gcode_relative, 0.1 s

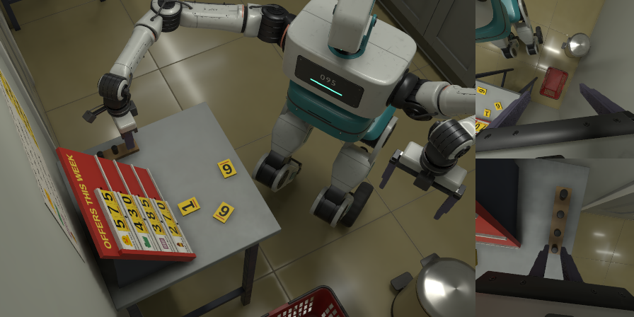R 525 -432 51, 0 0 -100, -47 -88 0, 30. L 376 338 311, 0 0 -100, 0 100 0, 128. Camera 1073 293 1464, -42 -26 -87, -56 83 2

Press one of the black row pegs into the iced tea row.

T1 G91 G1 X0.0 Y-0.1 Z-4.1
